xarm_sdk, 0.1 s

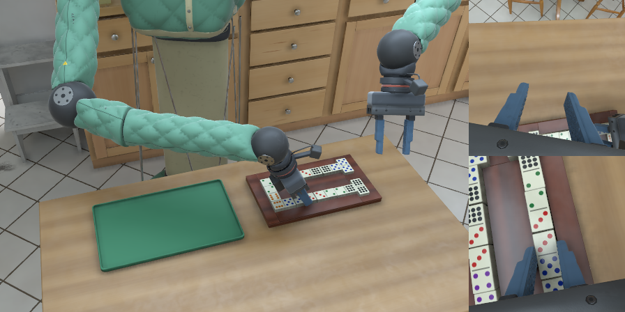R 630 396 893, -14 46 -88, 93 36 4, 27. L 683 564 1105, 54 3 -84, 5 -100 0, 47. Camera 1547 276 1809, -76 -5 -65, -7 100 1
right.set_servo_cartesian([630.0, 396.0, 893.0, 177.1, -28.8, 112.5])
right.set_gripper_position(206)
left.set_servo_cartesian([682.9, 563.9, 1104.9, 179.9, -33.0, 2.9])
left.set_gripper_position(361)

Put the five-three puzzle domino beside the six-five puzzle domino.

right.set_servo_cartesian([631.3, 396.9, 891.8, 179.8, -28.8, 111.1])
right.set_gripper_position(361)
left.set_servo_cartesian([682.9, 564.1, 1104.8, 179.8, -33.0, 2.9])
